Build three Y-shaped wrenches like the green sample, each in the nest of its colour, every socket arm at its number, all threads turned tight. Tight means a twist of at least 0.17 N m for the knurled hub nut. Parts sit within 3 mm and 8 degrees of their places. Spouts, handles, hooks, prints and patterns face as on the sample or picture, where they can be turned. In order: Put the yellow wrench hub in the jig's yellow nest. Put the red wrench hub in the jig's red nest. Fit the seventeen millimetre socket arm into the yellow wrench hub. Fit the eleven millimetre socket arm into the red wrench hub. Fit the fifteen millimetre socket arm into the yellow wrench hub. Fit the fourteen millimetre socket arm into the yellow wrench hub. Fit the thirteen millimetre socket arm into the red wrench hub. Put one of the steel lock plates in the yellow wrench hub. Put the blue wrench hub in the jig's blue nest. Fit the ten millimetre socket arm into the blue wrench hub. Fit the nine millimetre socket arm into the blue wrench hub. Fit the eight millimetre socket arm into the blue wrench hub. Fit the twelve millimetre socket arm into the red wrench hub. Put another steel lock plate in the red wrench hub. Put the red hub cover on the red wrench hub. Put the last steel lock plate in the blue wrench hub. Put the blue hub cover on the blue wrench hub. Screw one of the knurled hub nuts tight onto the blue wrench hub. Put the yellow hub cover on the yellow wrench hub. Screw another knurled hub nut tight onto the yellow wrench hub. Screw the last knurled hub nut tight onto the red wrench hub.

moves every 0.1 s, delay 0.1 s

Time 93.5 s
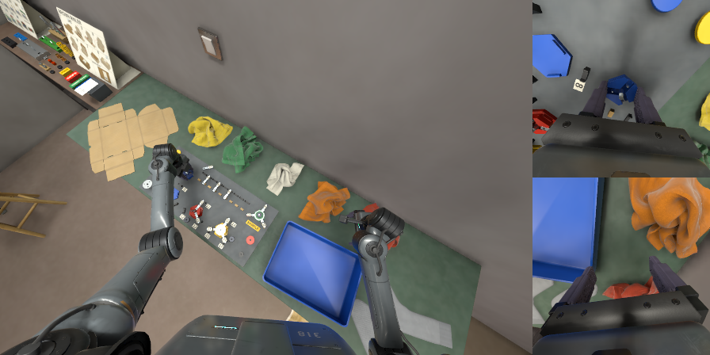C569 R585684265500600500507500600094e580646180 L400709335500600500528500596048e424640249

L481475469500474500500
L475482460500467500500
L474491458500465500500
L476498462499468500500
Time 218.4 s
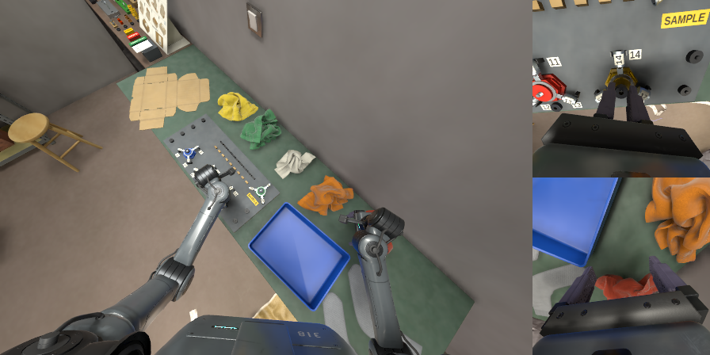C568 R584684265500600500507500600094e579645180 L447703309501600500543500410023e431649228

L500504501
L500502501
hold
hold
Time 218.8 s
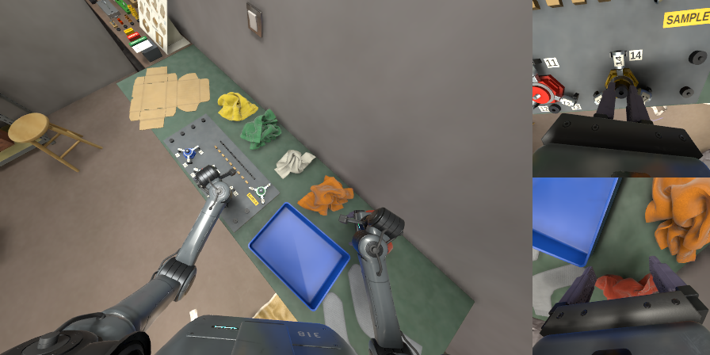C568 R584684265500600500507500600094e579645180 L447704309500600500543500410023e433649228

L500500500500516500500
L500500500500535500500
L500500500500546500500
L500500500500553500500
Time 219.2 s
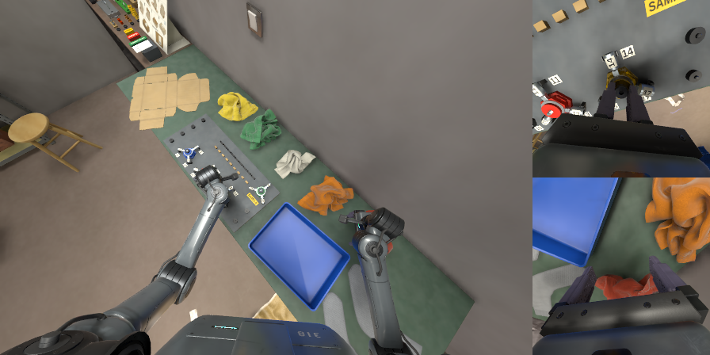C568 R584684265500600500507500600094e579645180 L447704309500600500509500400023e433649226

L500500500500556500500
L499500501500556500500
L499500501500556500500
L499500501500556500500
